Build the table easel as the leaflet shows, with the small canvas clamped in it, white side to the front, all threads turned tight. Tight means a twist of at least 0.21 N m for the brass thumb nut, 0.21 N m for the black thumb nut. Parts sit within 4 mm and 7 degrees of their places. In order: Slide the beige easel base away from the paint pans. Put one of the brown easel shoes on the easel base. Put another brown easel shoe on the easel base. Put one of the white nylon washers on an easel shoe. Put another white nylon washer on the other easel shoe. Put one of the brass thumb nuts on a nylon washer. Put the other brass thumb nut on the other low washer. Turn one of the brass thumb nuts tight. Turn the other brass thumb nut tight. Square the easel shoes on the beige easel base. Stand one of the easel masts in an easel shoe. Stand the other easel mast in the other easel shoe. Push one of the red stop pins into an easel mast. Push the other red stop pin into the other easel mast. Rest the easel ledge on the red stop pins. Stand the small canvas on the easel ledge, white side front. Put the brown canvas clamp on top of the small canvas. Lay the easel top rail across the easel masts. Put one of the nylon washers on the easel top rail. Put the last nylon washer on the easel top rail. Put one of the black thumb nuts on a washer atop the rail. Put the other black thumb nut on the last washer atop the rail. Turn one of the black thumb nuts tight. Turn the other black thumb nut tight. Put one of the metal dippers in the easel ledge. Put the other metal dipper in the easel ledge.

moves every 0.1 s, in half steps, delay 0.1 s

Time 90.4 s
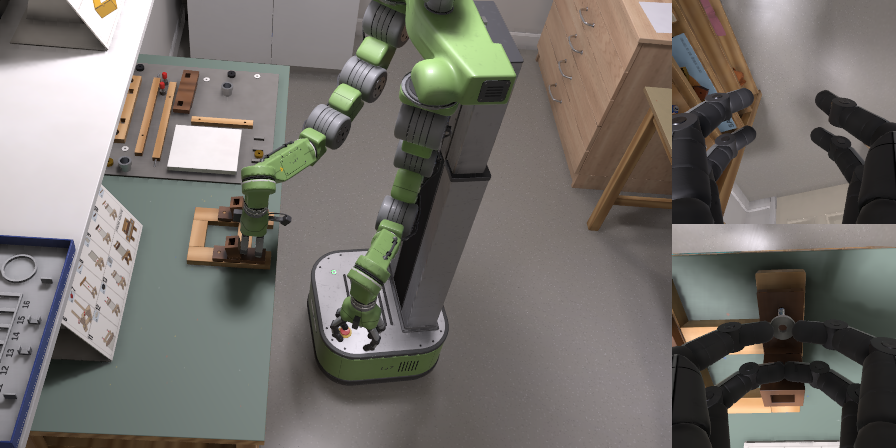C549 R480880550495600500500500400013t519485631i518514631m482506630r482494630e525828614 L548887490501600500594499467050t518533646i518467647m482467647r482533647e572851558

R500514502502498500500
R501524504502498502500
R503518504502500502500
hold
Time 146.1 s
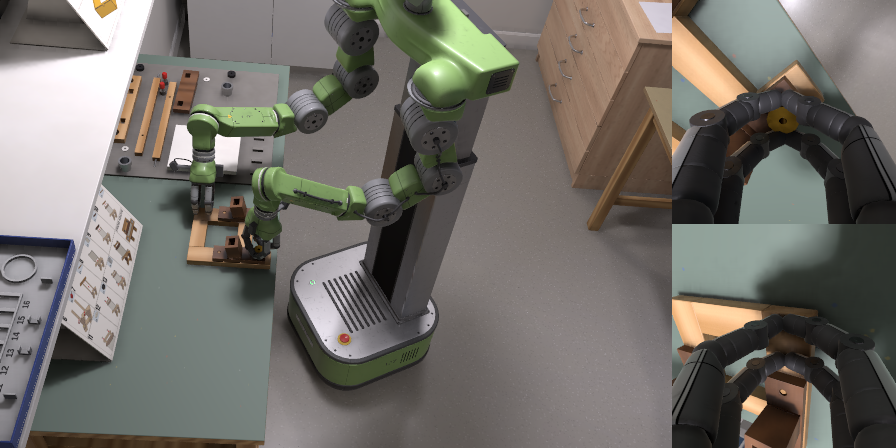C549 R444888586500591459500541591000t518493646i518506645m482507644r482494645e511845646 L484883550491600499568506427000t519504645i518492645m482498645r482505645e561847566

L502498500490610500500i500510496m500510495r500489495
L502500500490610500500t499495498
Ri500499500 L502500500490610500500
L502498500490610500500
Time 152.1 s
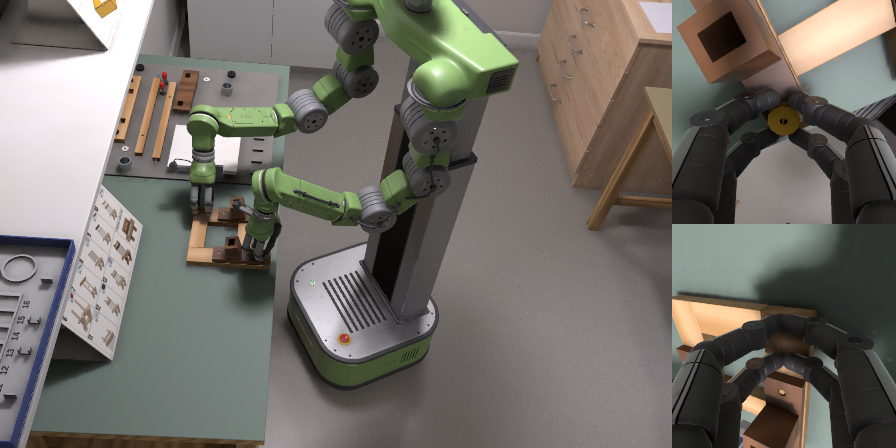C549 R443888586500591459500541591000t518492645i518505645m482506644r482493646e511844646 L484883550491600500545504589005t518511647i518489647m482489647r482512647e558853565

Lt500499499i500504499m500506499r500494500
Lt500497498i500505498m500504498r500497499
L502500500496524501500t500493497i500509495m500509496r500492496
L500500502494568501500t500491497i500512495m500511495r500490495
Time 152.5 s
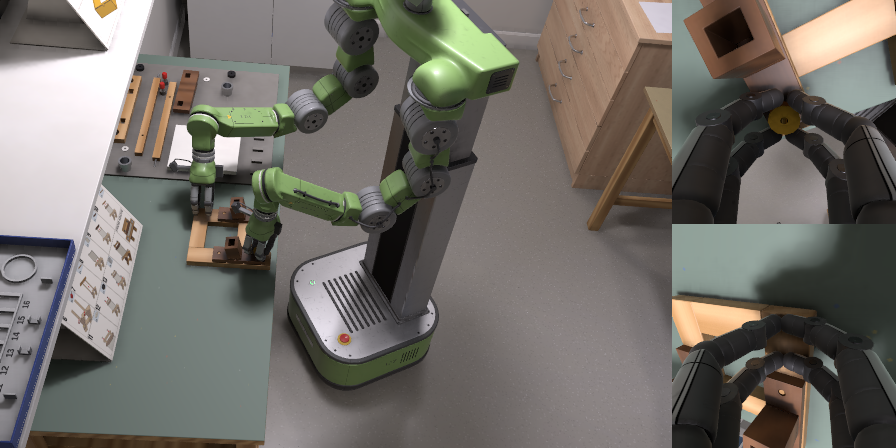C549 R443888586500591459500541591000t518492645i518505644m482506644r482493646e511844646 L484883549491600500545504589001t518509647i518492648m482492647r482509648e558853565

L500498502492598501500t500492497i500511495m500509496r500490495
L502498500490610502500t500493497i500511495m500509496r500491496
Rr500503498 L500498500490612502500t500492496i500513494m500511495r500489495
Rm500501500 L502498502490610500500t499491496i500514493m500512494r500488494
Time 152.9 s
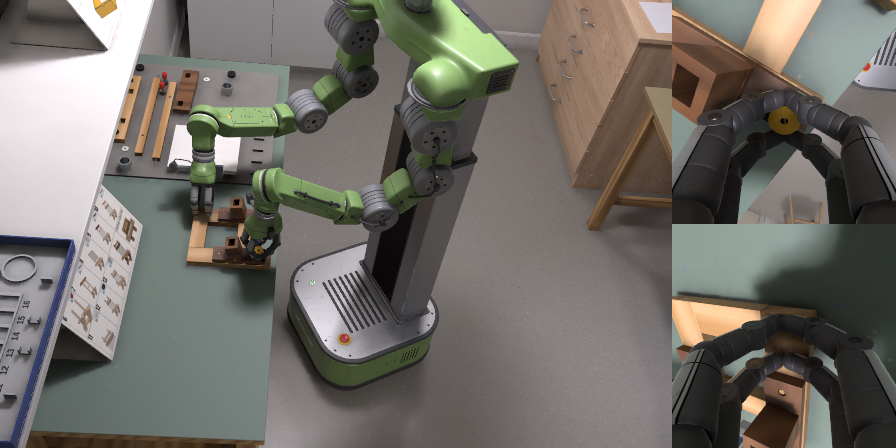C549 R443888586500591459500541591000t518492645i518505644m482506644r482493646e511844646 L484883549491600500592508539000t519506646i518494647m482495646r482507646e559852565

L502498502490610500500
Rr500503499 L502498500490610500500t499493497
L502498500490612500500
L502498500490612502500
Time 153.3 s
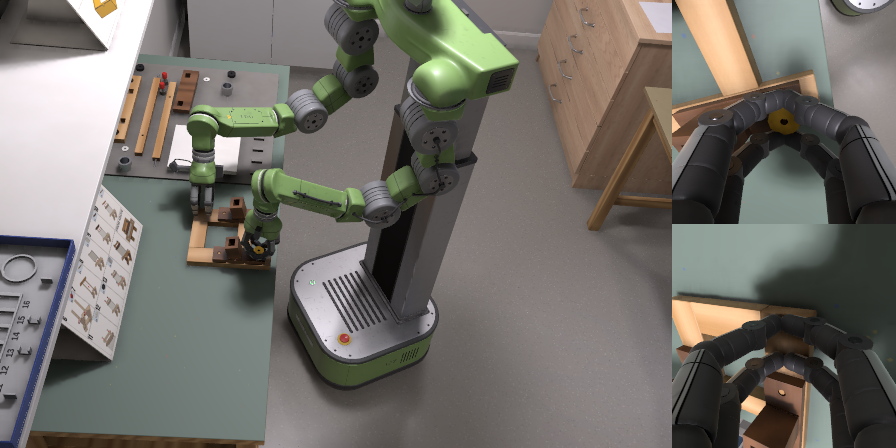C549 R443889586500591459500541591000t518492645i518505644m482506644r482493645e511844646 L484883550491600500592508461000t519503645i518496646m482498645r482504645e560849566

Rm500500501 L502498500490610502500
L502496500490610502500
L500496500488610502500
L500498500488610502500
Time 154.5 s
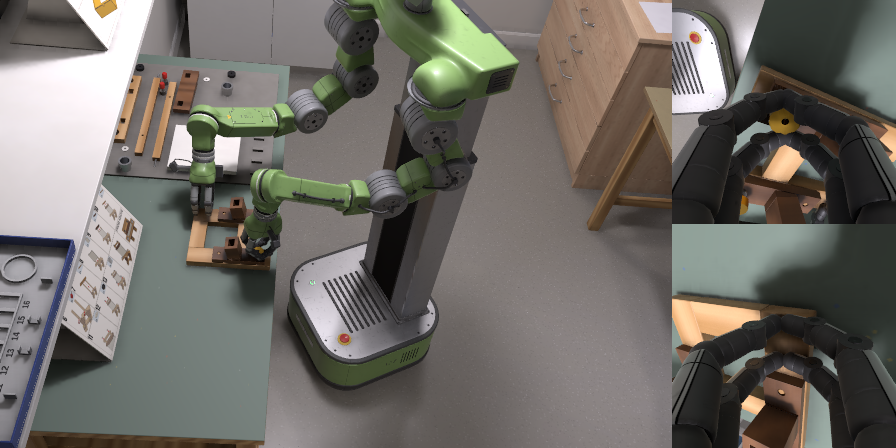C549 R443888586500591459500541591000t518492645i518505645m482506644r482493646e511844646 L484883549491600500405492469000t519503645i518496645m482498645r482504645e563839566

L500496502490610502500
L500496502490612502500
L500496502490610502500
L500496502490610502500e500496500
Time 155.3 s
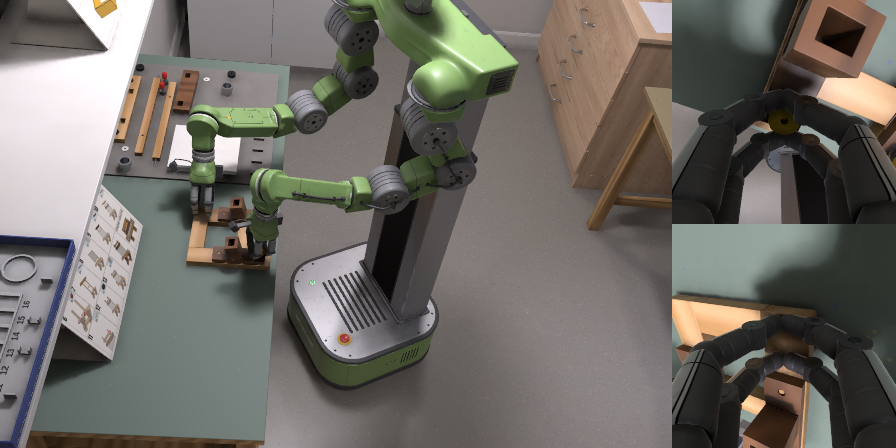C549 R443888586500591459500541591000t518492645i518505645m482506644r482493646e511845646 L484884549492600500473498596000t519502645i518496646m482499644r482504644e563835566

Re502496502 L500496502492590501500t499496498i500511495m500506497r500492497
L500496502496552501500t499503500i500502498m500498500r500500499e500498500
L500496502498522502500t499511501i500492500m500488502r500509501
Lt499514501i500488500m500485502r500512502
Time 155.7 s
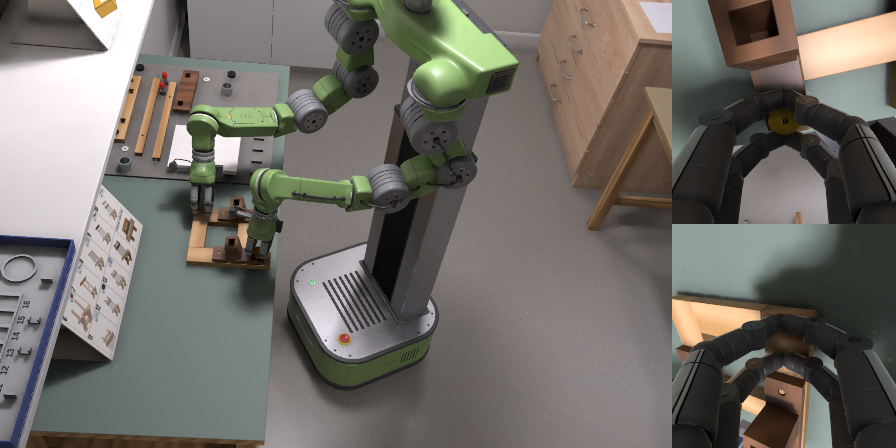C549 R443888586500591459500541591000t518492645i518505645m482506644r482493646e511844646 L484883549491600500526502596000t519504645i518495646m482497644r482505644e564834566

Lt499513501i500488500m500485502r500513502
Li500491501m500488502r500509502
Lt500502500i500497501m500496501r500503501
L502502500t500499500m500500501
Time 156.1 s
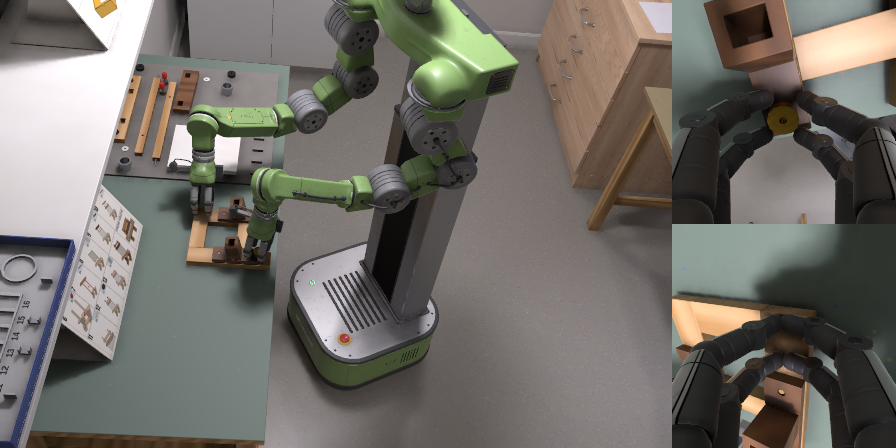C549 R443888586500591459500541591000t518492645i518505645m482506644r482493646e511845646 L484883550491600500528502596019t518518646i518483646m482482647r482518647e564835567

L504502497500500498500i500501500m500502500
L504502497502476498500r500499500
L502500500506432499500
L500500502508400501500
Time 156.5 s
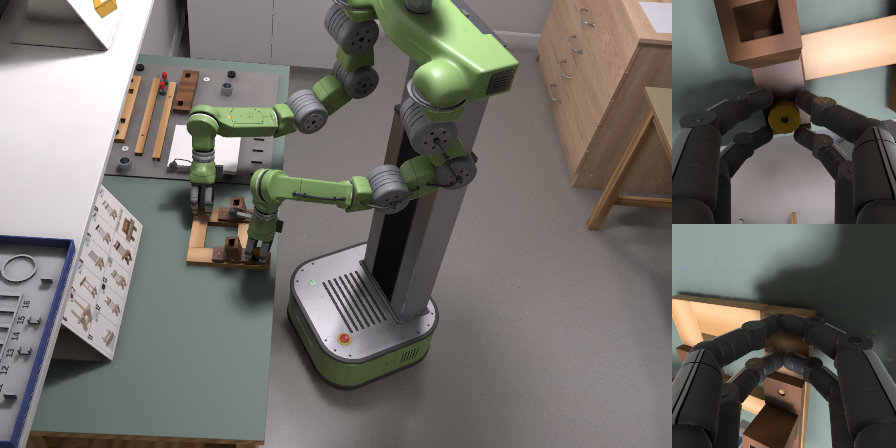C549 R443888586500591459500541591000t518492645i518505645m482506644r482493646e511845646 L484883549492600500516501599017t518517646i518483647m482483647r482517647e564835566

L500502502510390500500m500501500
L500500500510388500500
L502500500510388498500
L502498500508388499500
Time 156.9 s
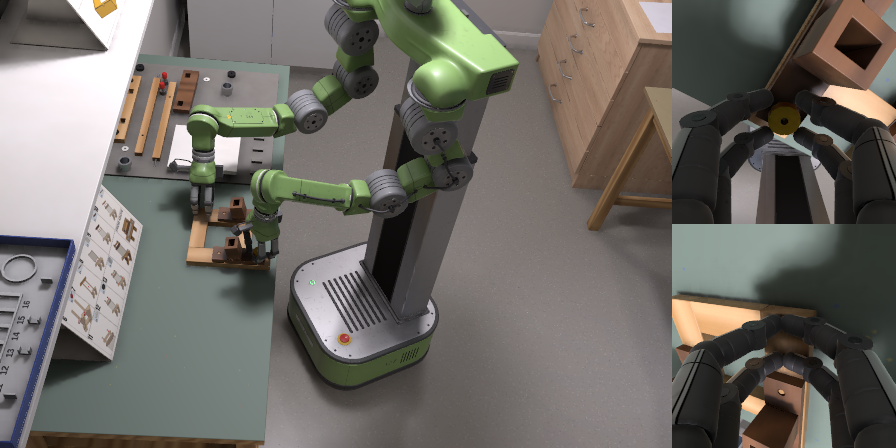C549 R443888586500591459500541591000t518492645i518505645m482506644r482493646e511845646 L484884549491600500440494580017t518517646i518483647m482483647r482517647e563839566

L502500502508388501500
L500500502510390500500
L502500500510390500500
L500498498510388498500
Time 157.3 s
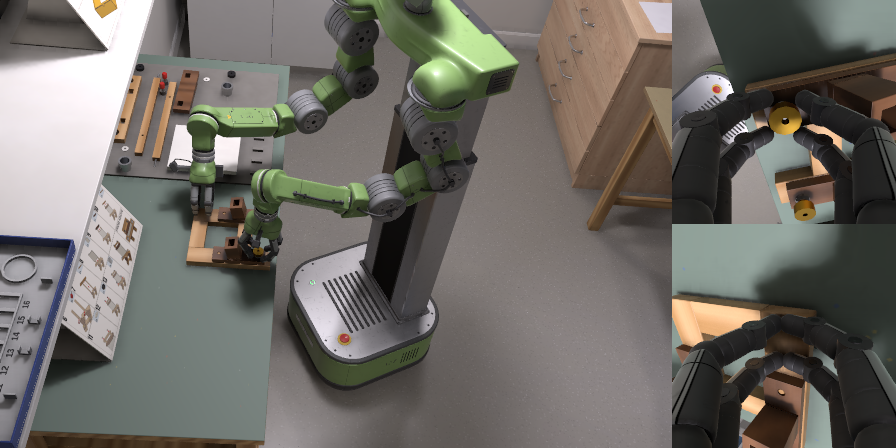C549 R443888586500591459500541591000t518492645i518505645m482506644r482493646e511845646 L484884549491600500401491512017t518517646i518483647m482483647r482517647e562842566

L500500500510388498500
L500498502510390500500
L502498502508388501500
L502500502510388498500
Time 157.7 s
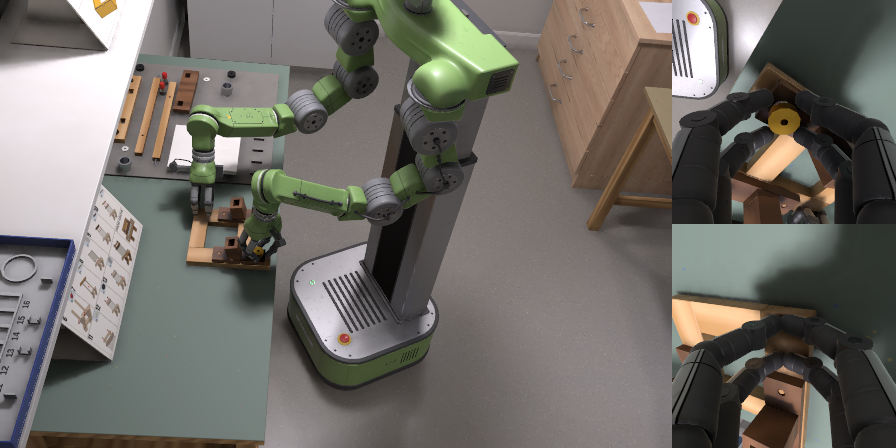C549 R443888586500591459500541591000t518492645i518505645m482506644r482493646e511845646 L484883549491600500424493436017t518517646i518483647m482483647r482517647e561846566

L500500500510388498500
Rm500499500 L500500500510388500500
L502498500510388500500
L502498500510388500500e496506499
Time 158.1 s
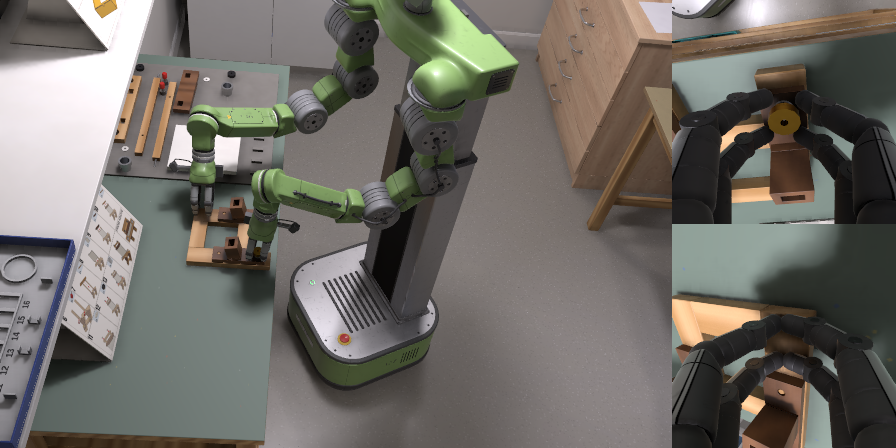C549 R443888586500591459500541591000t518492645i518505645m482506644r482493646e511845646 L484884549491600500495500400017t518517646i518483647m482483647r482517647e560850566

L500500500510388498500e496500501
L500500502510390498500
L502500500508390501500e498502498
Re500500500 L502498500508388501500e502496502
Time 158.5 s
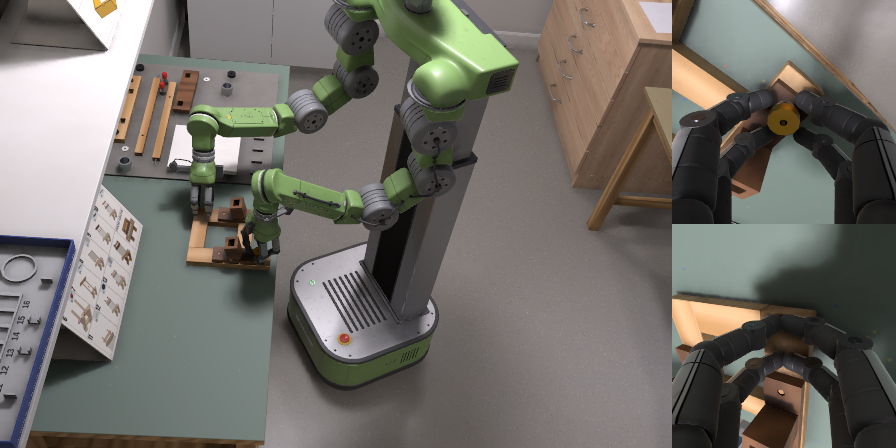C549 R443888586500591459500541591000t518492645i518505644m482505644r482493646e511845646 L484884549491600500568506427017t518517646i518483647m482483647r482517647e559851565

L502500500510388500500e500496500
L502500502510388500500
L502500502510388500500
L500498500510390500500
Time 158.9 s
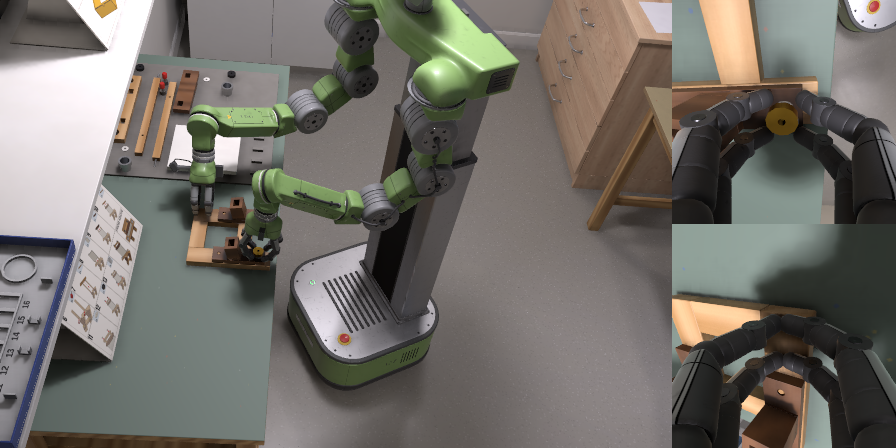C549 R443888586500591459500541591000t518492645i518505644m482505644r482493646e511845646 L485884549491600500600509500017t518517646i518483647m482483647r482517647e559851565

L500498500510388500500
Rm500500501 L500498500510388500500t500495500i500505500m500506500r500494500
L500500502510390500500
L502500500508414499500i500505500m500506500r500494500
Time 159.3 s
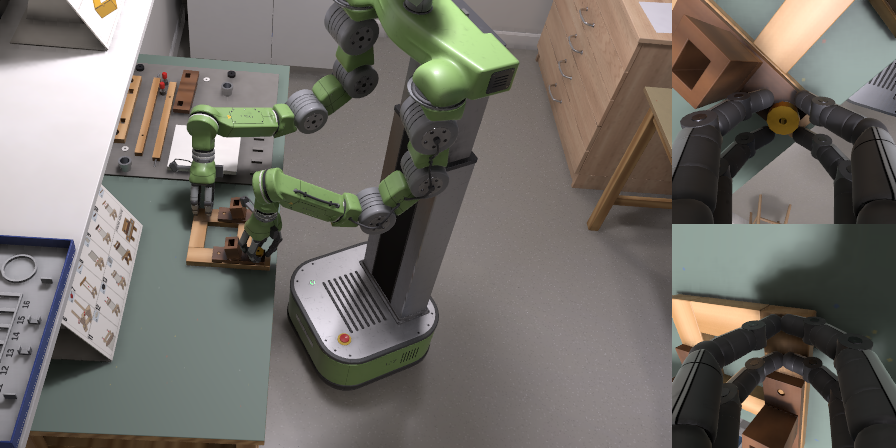C549 R443888586500591459500541591000t518492645i518505644m482505644r482493646e511845646 L484884549491600500568506573013t518514646i518485647m482486647r482515647e558854565

L502500500504456499500t500495500i500505500m500506500r500494500
Lt500495500i500505500m500506500r500494500
Lt501500500i500505500m500506500r500494500
Lt500498499i500503498m500504498r500497498e506476501
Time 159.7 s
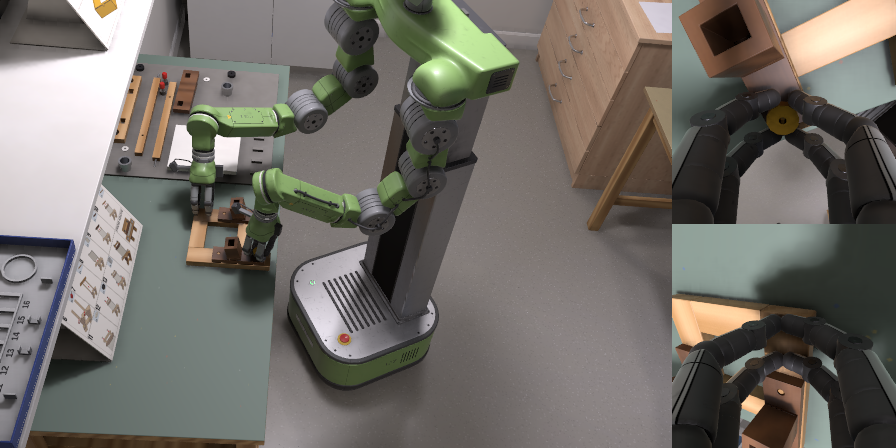C549 R444888586500591459500541591000t518492645i518505645m482505644r482492646e511845646 L484884549491600500543504590004t518510647i518489647m482492647r482508647e557855565

Lt500495497i500508496m500507496r500493496
Lt500491496i500512494m500511494r500489494
L500498502498524500500t500494497i500509496m500508496r500492496
L502498502494566501500
L502498502490598500500
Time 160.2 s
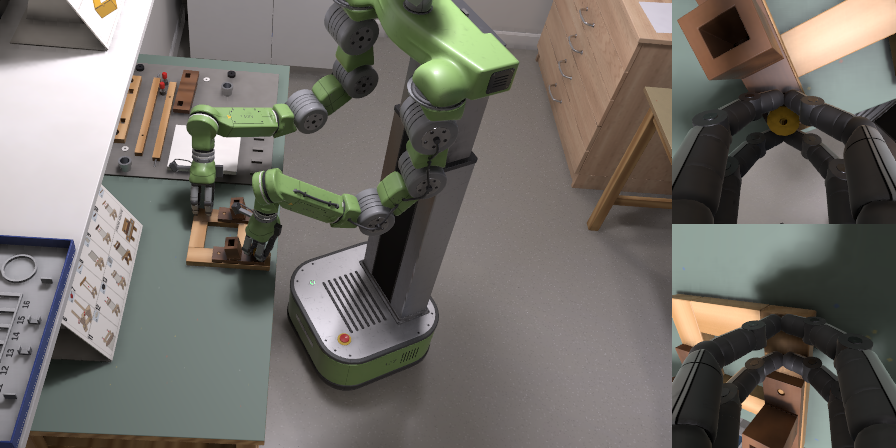C549 R443888586500591459500541591000t518492645i518505645m482505644r482492646e511845646 L484884549491600500549504587000t519506645i518492646m482494646r482506646e557855565

L502498502490610500500m500508496r500492496
L502496502490612500500t500497499i500509496m500509496r500490496
Rm500501500 L502498500492612501500t500496499i500510496m500511495r500489495
L502498500492610499500t500495498i500511495m500511494r500488494
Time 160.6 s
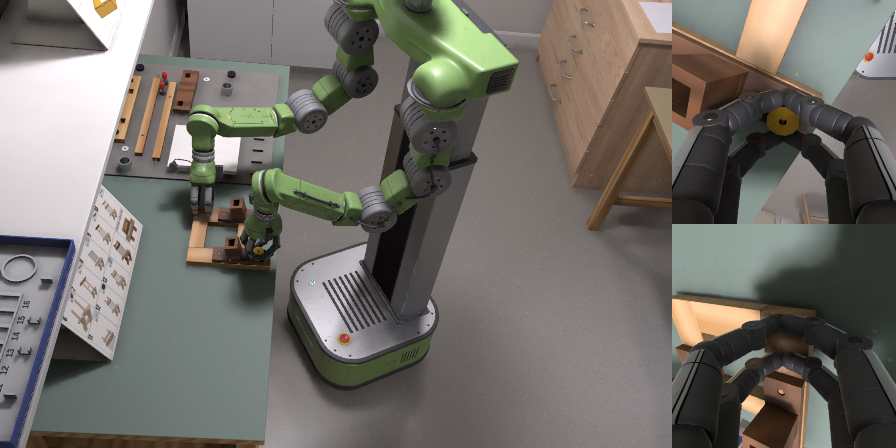C549 R443888586500591459500541591000t518492645i518505645m482505644r482492646e511845646 L484884549491600500595508529000t519506645i518492646m482494646r482506646e558853565

L502498502490610500500i500510495
L502498502490610502500
Ri500502500 L502498502490610502500
L502498500490610500500
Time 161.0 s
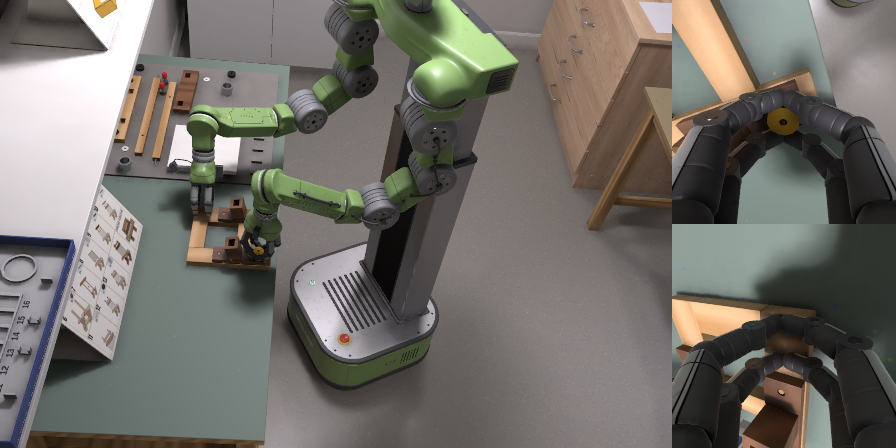C549 R443889586500591459500541591000t518492645i518505644m482506644r482493646e511845646 L484884549491600500587508452000t519505645i518493645m482495646r482506646e560850565

L502498500490610500500m500511495
L502498500490610500500
Ri500501501m500500501 L502498500490610502500
L502498502490612502500
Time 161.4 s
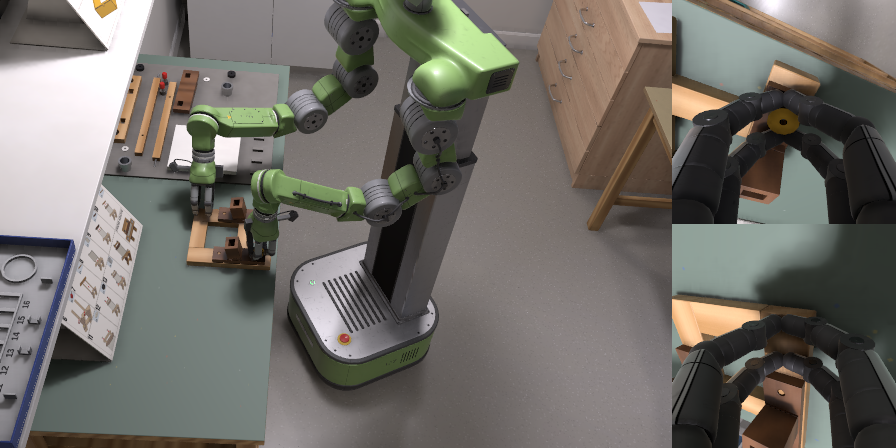C549 R444889586500591459500541591000t518492645i518505644m482505644r482493646e511845646 L484884549492600500526502403000t519505645i518493645m482494646r482506646e560847566

L502498500490610502500
L502498500490610500500
L500498500490610500500t499499502i500497502m500501501r500502501
L500498500490612502500
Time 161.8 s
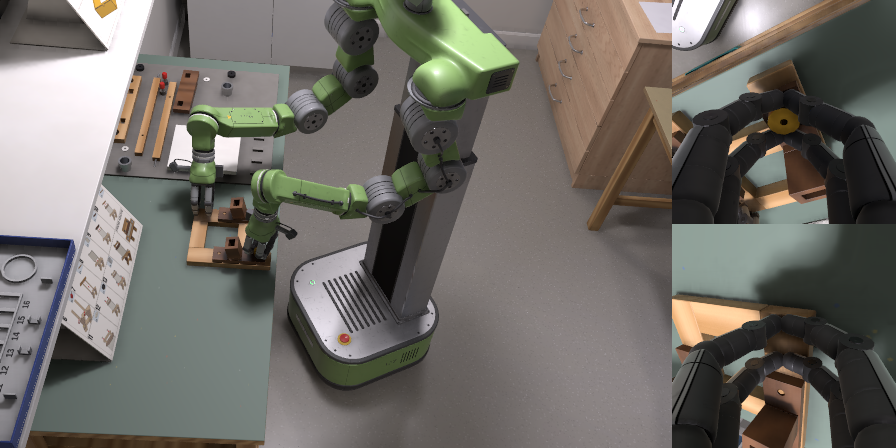C549 R444889586500591459500541591000t518492645i518505644m482505644r482492646e511845646 L484884549491600500448496415000t519505645i518493645m482495646r482506646e562844566

L502498500490610502500
L502500502490610500500t500500499i500504498m500503498r500495498
L502500502490612500500t500497497i500510495m500508495r500489495
L502500500490612500500t500494496i500514494m500512494r500485493
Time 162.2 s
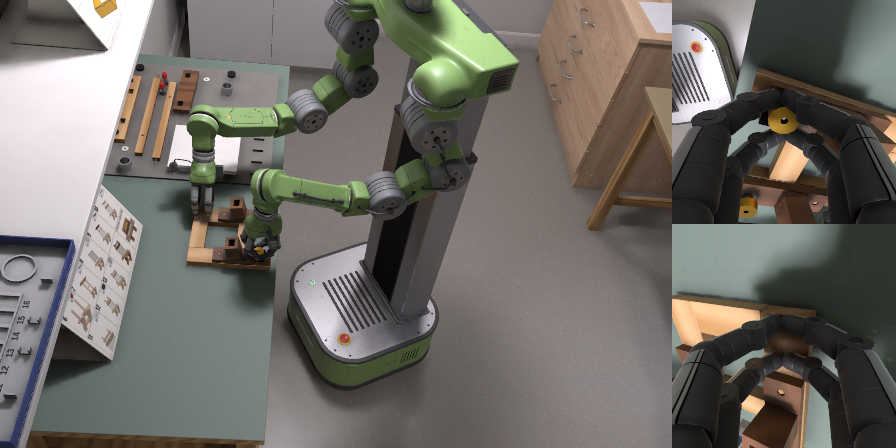C549 R444889586500591459500541591000t518492645i518505644m482505644r482492646e511845646 L484883549492600500403492479000t519505647i518490647m482495647r482509647e562840566

L500498500490610502500
L500498502492610501500
Re500504500 L500498500492612501500e504474501
Rm500501500 L502498500490610500500r500486494e502486502
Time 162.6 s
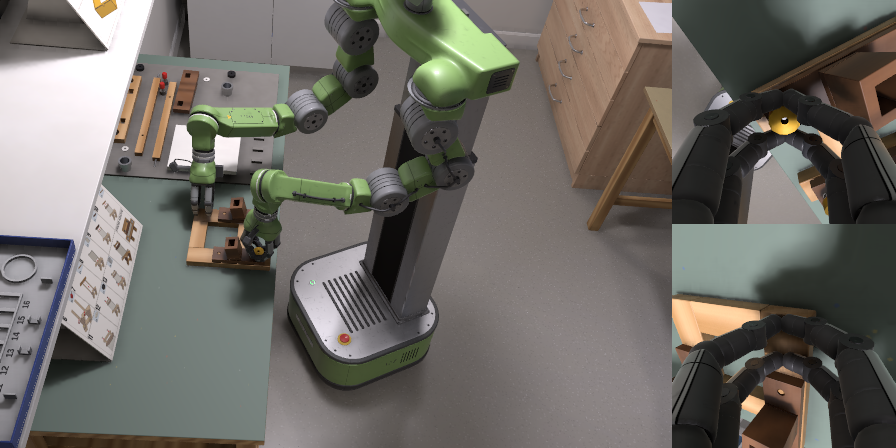C549 R444889586500591459500541591000t518492645i518505644m482505644r482492646e511845646 L484884549491600500417493556000t519505645i518493646m482496646r482507646e563837566

L502498502490610502500
L500500502490610502500e500500500
L500500502490612500500
L502498502492590499500t499495497i500510495m500510495r500488494
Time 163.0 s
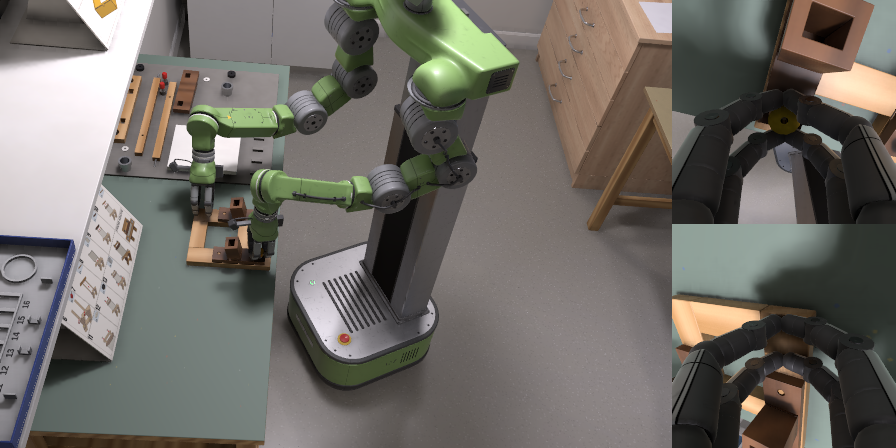C549 R444889586500591459500541591000t518492645i518505644m482506644r482493646e511846646 L484884549491600500483498599000t519505645i518493646m482496646r482507646e564834566

L502498502496552501500t499502500i500502498m500501498r500497498
L500498500498522502500t499509501i500494500m500491500r500506500
Lt500511502i500491501m500488501r500509501
Lt500510501i500490501m500489501r500509500
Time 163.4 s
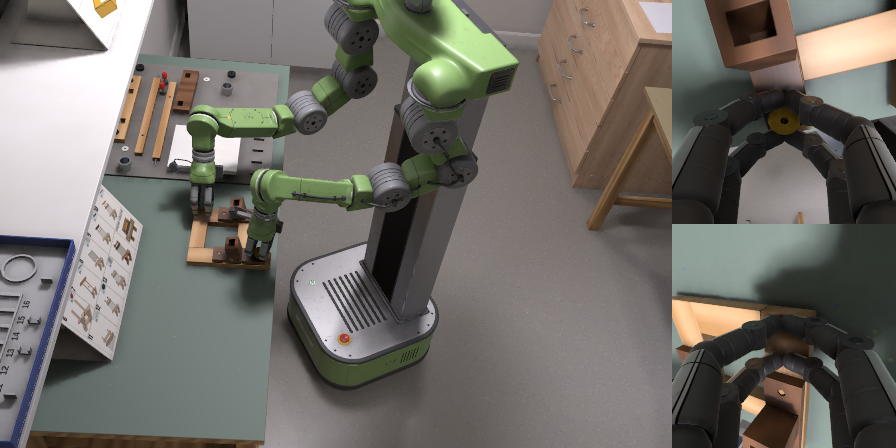C549 R443889586500591459500541591000t518492645i518505644m482506644r482493646e511846646 L484884549491600500527502596000t519507645i518492645m482494645r482508646e564833567

L502500502t500506500m500491501r500507500
Rm500500501 Lt500502500i500497500m500497500r500503500
hold
L502500500t500499500m500501500
